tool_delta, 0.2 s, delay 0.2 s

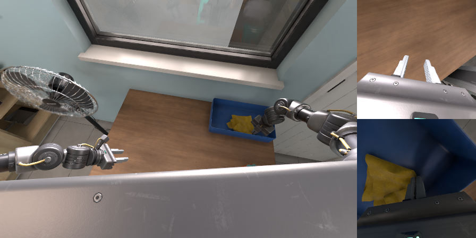R 475 828 361, 0 100 1, 59 1 -81, 2. L -273 708 181, 51 83 24, 62 -16 -77, 41. Base. Camera 854, 0 88 48, 100 0 0

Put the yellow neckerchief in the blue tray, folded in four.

R508495503499499502515 L500500500 B500500500
